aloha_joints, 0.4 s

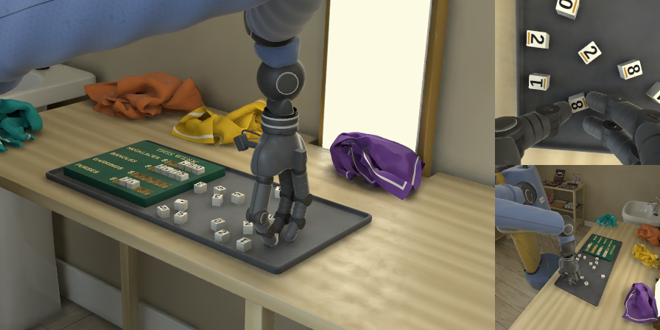R joints 12 112 -27 125 -66 9 142, 443 -649 33, 0 -1 -100, 93 -38 0, 14, tips 0 -18 177, 15 18 179, -15 17 178. Torso joints 577. Base. Camera -769 -947 629, 90 26 -36, 29 -96 2
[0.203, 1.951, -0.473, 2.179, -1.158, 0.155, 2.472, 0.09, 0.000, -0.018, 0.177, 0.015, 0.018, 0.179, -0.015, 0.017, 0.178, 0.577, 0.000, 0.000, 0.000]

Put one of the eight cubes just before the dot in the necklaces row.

[0.207, 1.957, -0.470, 2.181, -1.160, 0.162, 2.474, 0.06, 0.000, -0.016, 0.175, 0.015, 0.017, 0.177, -0.015, 0.017, 0.177, 0.577, 0.000, 0.000, 0.000]
